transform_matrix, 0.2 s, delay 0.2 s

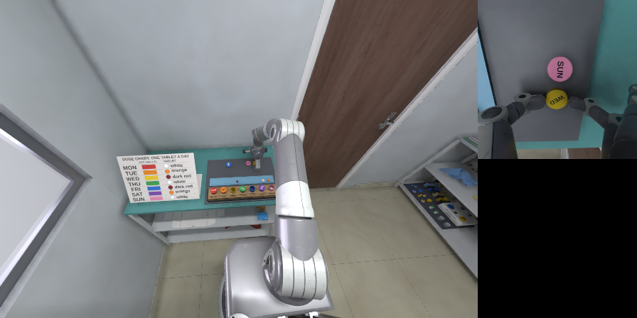R 742 -46 21, 5 0 -100, 100 -3 5, 37, tips 0 -32 157, 30 125 157, 0 28 160, -30 124 157. Base. Camera 17 149 921, 65 -6 -76, -10 -100 0
matrix: 0.033 0.998 0.049 0.742 0.999 -0.033 -0.003 -0.046 -0.001 0.049 -0.999 0.021; gripper: 0.037; thumb: 0.000 -0.032 0.157; index: 0.030 0.125 0.157; middle: 0.000 0.028 0.160; ring: -0.030 0.124 0.157
base: 0.000 0.000 0.000

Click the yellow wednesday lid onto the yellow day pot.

matrix: 0.029 0.998 0.050 0.742 1.000 -0.029 -0.003 -0.047 -0.002 0.051 -0.999 0.020; gripper: 0.017; thumb: 0.000 -0.029 0.157; index: 0.030 0.121 0.160; middle: 0.000 0.021 0.158; ring: -0.030 0.121 0.160
